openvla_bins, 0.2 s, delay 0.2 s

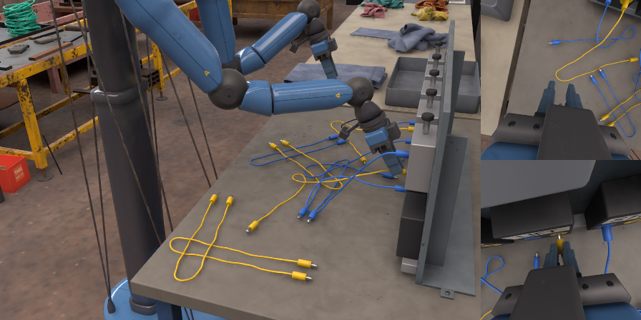R 398 20 1253, 49 84 23, -36 44 -82, 13. L 306 -282 1635, 40 86 32, -29 45 -85, 24. Base. Camera 681, -4 -89 -46

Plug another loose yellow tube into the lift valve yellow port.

134 129 126 128 128 128 1 128 128 128 128 128 128 66 128 128 128
